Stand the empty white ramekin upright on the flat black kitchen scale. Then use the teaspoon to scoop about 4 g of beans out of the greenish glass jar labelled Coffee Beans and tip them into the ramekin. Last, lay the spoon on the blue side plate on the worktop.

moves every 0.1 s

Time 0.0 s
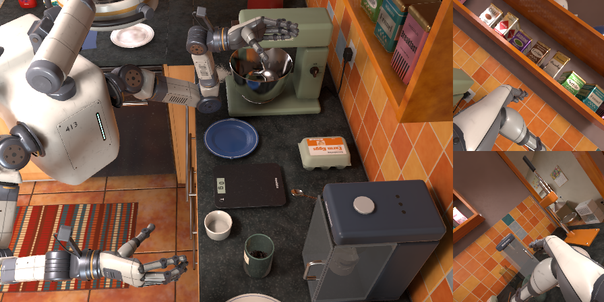C548 R468708370575511565566487426096t515488623i521606624m504606625r487607622l472604602e359741374 L532658486574502433436529429096t515512623i521394624m504394625r487393622l472396602e484732516

hold
L500502499500501500500
L500505497501502501500
L500511493503504502500
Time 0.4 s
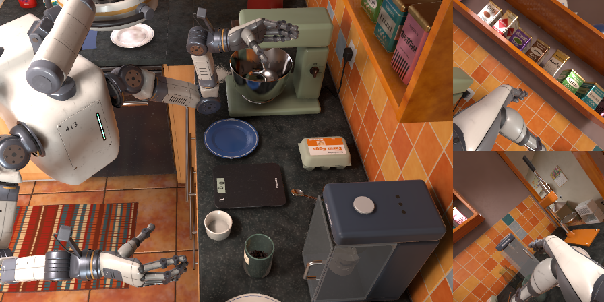C548 R468708370575511565566487426096t515488623i521606624m504606625r487607622l472604602e359741374 L532660485573504432434529431096t515512623i521394624m504394625r487393622l472396602e484733516

L501518489504507503500
L501525484506510504500
L500531480507513505500
L499535478508514505500
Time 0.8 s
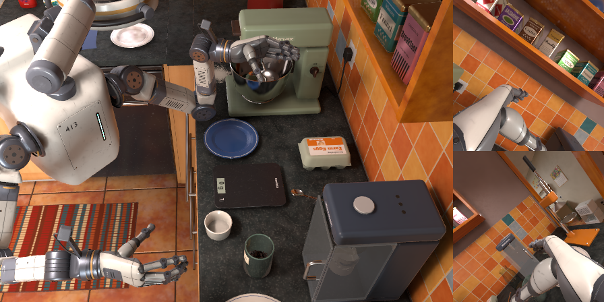C548 R468708370575511565566487426096t515488623i521606624m504606625r487607622l472604602e359741374 L532672477560515421422530446096t515512623i521394624m504394625r487393622l472396602e480739515

L497538477508515506500
L495540477508515506500
L494541477508514506500
L492541476508513505500
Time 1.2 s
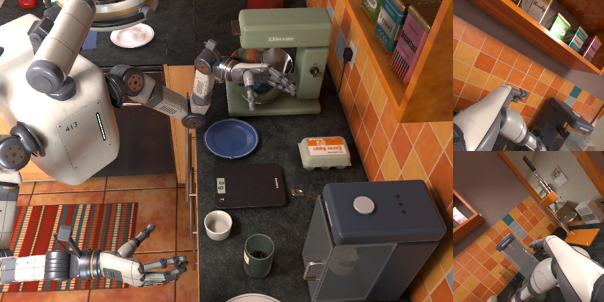C548 R468708370575511565566487426096t515488623i521606624m504606625r487607622l472604602e359741374 L529691466540530413410528468096t515512623i521394624m504394625r487393622l472396602e472748515

L489541476508513505500
L487541476508513505500
L485540476508513505500
L483540476508513505500
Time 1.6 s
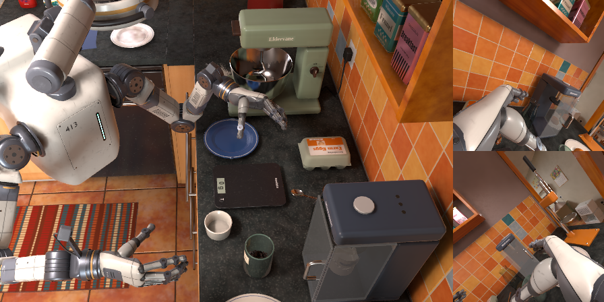C548 R468708370575511565566487426096t515488623i521606624m504606625r487607622l472604602e359741374 L522709456520542412403524490096t515512623i521394624m504394625r487393622l472396602e463755515

L481538477507513505500
L480538477507513506500
L479538477508513506500
L478538476508513505500
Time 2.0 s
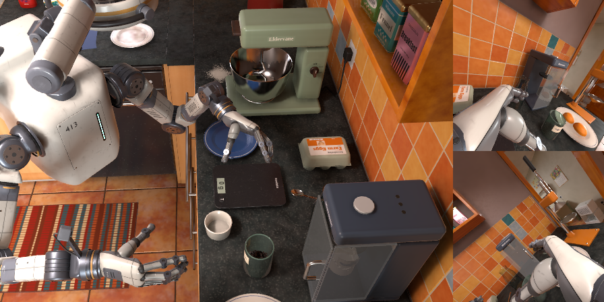C548 R468708370575511565566487426096t515488623i521606624m504606625r487607622l472604602e359741374 L512726445498553415402515512096t515512623i521394624m504394625r487393622l472396602e456758517

L478537477507513505500
L478537477507513505500
L479536477508513505500
L481532480507511504500
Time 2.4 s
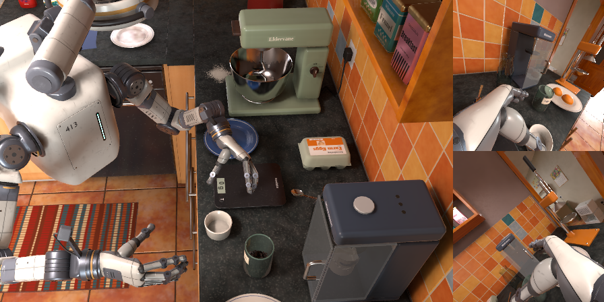C548 R468708370575511565566487426096t515488623i521606624m504606625r487607622l472604602e359741374 L502743435478561424405506532096t515512623i521394624m504394625r487393622l472396602e453759517

L484526484506509504500
L488519488504507503500
L493512492503505502500
L496507496
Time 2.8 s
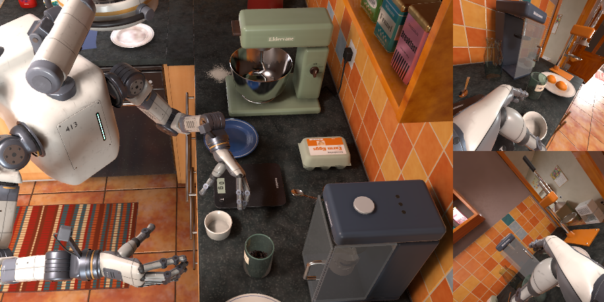C548 R468708370575511565566487426096t515488623i521606624m504606625r487607622l472604602e359741374 L497750431469564430409500541096t515512623i521394624m504394625r487393622l472396602e453760516

hold
hold
hold
L500500499
L500504498
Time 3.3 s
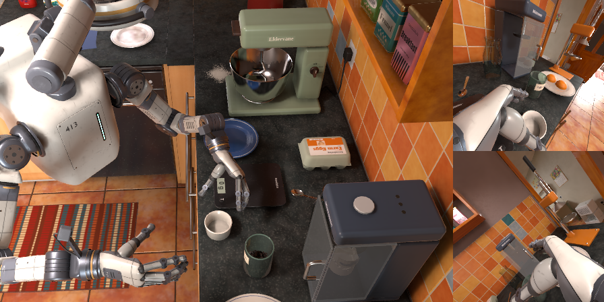C548 R468708370575511565566487426096t515488623i521606624m504606625r487607622l472604602e359741374 L497751430469564430409500541096t515512623i521394624m504394625r487393622l472396602e452760516

L499510495
L497518492
L496523489
L496524488
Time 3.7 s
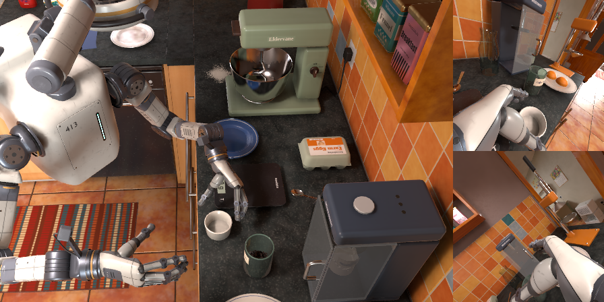C548 R468708370575511565566487426096t515488623i521606624m504606625r487607622l472604602e359741374 L496758427469564430409500541096t515512623i521394624m504394625r487393622l472396602e449762515

L495522488
L495519490
L496515491
L497511493
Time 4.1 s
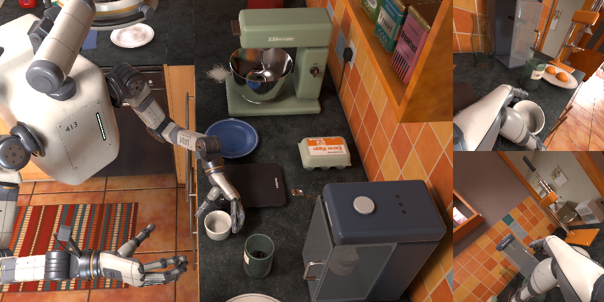C548 R468708370575511565566487426096t515488623i521606624m504606625r487607622l472604602e359741374 L494767422469564430409500541096t515512623i521394624m504394625r487393622l472396602e445763513

L498507496
hold
L500501500
hold
L500500500
Lt500496501i500505501m500505500r500505500l500503502
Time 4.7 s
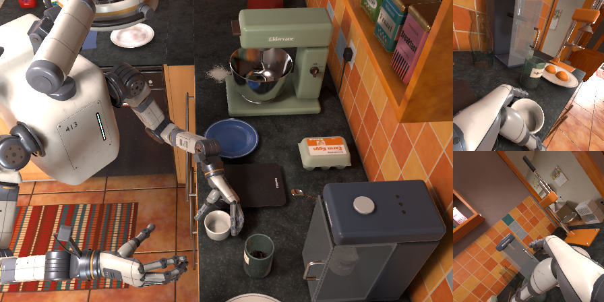C548 R468708370575511565566487426096t515488623i521606624m504606625r487607622l472604602e359741374 L494768421469564430409500541096t515512623i521394624m504394625r487393622l472396602e444764512

hold
Li500507501m500505500r500505500l500503502
Lt500493500i500506500m500505500r500505500l500504502
Lt500494500i500505500m500505500r500505500
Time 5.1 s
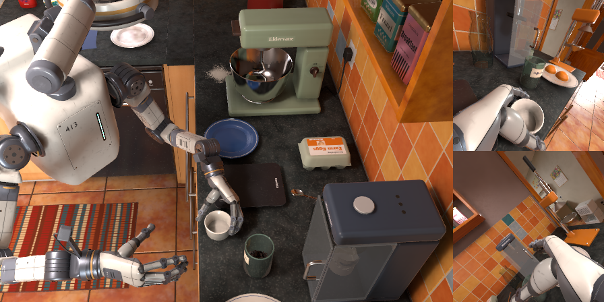C548 R468708370575511565566487426096t515488623i521606624m504606625r487607622l472604602e359741374 L494768421469564430409500541087t515505624i521404626m504401625r488401622l472401605e444764512

Lt500495500i500504500m500505500r500505500l500503501
Lt500495500i500505500m500505500r500505500
Lt500494500i500505500m500505500r500505500
Lt500494500i500504500m500505500r500505500l501509504
